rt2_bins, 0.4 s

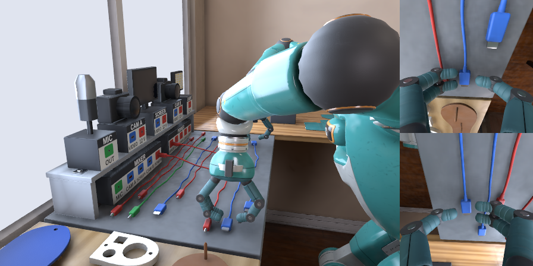R 396 -239 23, 1 -19 -98, 99 13 -1, 29, tips 0 -24 130, 12 22 130, -12 22 131. L 395 311 11, 1 19 -98, -100 0 -1, 28, tips 0 23 129, 12 -22 130, -12 -22 131. Base. Camera 308 833 346, 26 -93 -27, -96 -27 -1

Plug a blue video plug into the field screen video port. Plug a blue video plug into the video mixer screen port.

0 128 128 114 128 128 129 197 128 128 128 128 128 128 128 128 128 121 128 124 128 128 130 198 128 128 128 128 128 128 128 128 128 128 128 128
